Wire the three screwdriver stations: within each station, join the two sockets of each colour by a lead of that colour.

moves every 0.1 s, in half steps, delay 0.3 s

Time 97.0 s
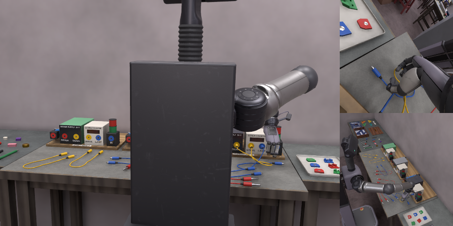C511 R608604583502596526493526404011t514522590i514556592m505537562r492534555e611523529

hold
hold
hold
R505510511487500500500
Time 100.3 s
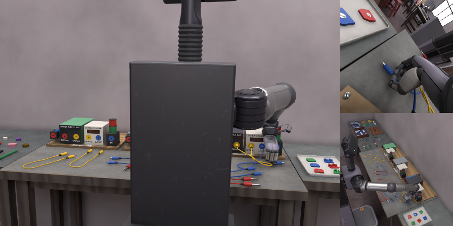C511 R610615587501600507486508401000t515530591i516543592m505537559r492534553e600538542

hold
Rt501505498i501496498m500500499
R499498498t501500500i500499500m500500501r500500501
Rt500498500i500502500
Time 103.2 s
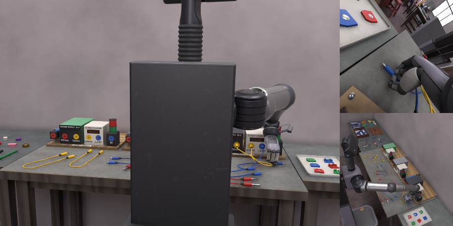C511 R611615588501600507486508401000t514529591i516545592m505537562r492534556e599539543

Rt501510495i502491494r500500497
Rt501507497i502493496m500500497
Rt501505498i501495497r500500498
Rm500500497r500500498
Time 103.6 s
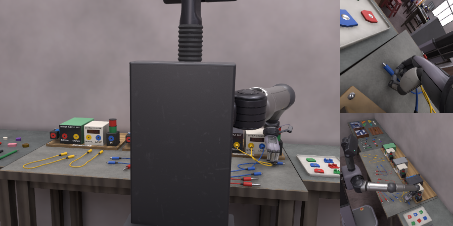C511 R611615588501600507486508401000t515530590i516544592m506537560r492534554e599539543

Rr500500498
Rt501506497i500494497m500500497r500500498
hold
Rm500500498r500500498
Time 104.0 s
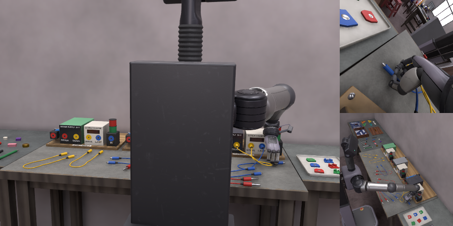C511 R611615588501600507486508401000t514530590i516544591m506537557r492534551e599539543

R499490498
R499476498
R499458498500486500500m500501499r500501499
R500440496497460499500
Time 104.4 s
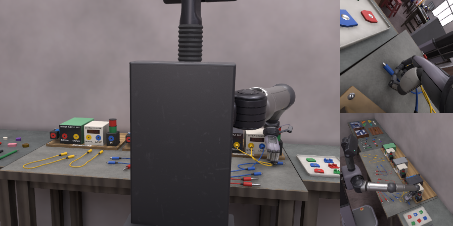C511 R611615588501600507486508401000t514530590i516543592m506537554r492534549e599539543

R503432492497430499500
R505430488496404500500
R510440480495388498500t501507497i501494496r500501499
R517458472495380498500t501508496i501493495
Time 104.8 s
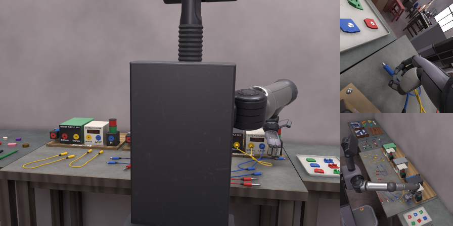C511 R612608588500600507498507400000t514530590i516543592m506538553r492535548e600535542

R521482479494376496500t501509496i501491495
R521504503496376495500t501511495i501490494r500501499
R518516527496384495500t502512494i501489493
R512520543496400495500t502514493i501488492
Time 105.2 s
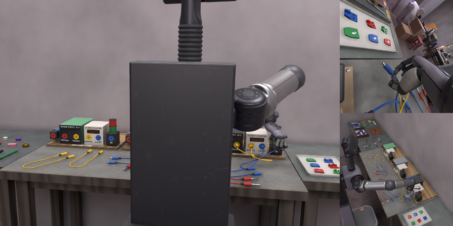C511 R614599584498600504557504418000t514530590i517543592m506538553r492535547e604523536

R508516543498424496500i502488491
R504512536499450498500
R503508525500472500500t502512493i502489492
R501504515t502508496i502492495m500500499
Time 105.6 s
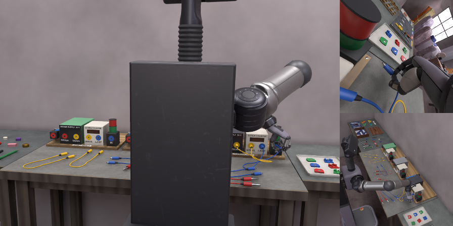C511 R617602588499600500595501468000t514530591i516543592m506538553r492536546e607519532

Rt501507497i501493496
R499498503502500499500
hold
hold
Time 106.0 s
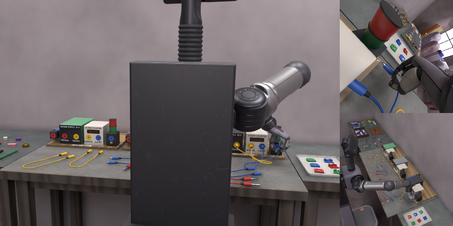C511 R618604593499600499599501485000t514530591i516543592m506538553r492536546e607520533

hold
hold
hold
hold
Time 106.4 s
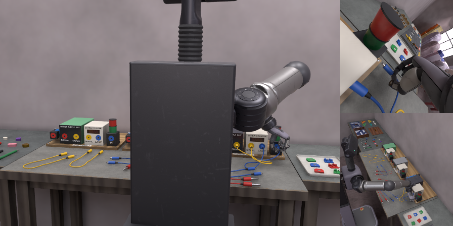C511 R618604593499600500599501485000t514530591i516543593m506538552r492536546e606520533

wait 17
R498498501
R496498502499498498500
R497498504
hold
hold
R498496501
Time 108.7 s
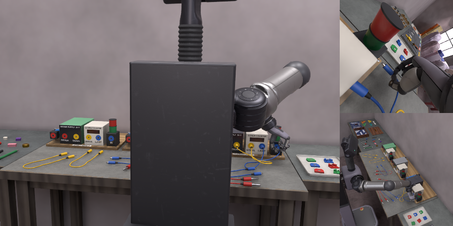C511 R618604593499600500599501485000t514530591i516543593m506538552r492536546e606520533

hold
hold
hold
hold
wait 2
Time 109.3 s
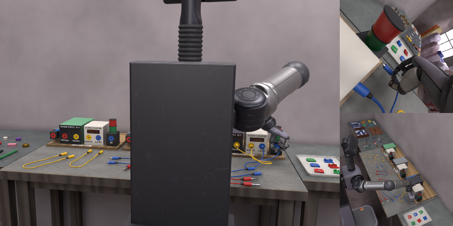C511 R618603594500600499599500486000t514530591i516543593m506538552r492536546e606520533

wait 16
R499498503498502501500
R500498509
R500498513498502501500
R501498515
R501498520
R502498521
R501498520
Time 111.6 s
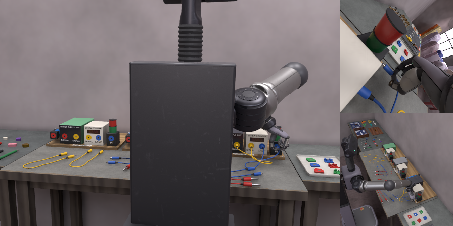C511 R618603595499600499599500485000t514530591i516543593m506538552r492536546e605521534

R500496513t502508496i501493495
Rt502509495i501491494
Rt503510494i502490493
R499498507t502511493i502489492
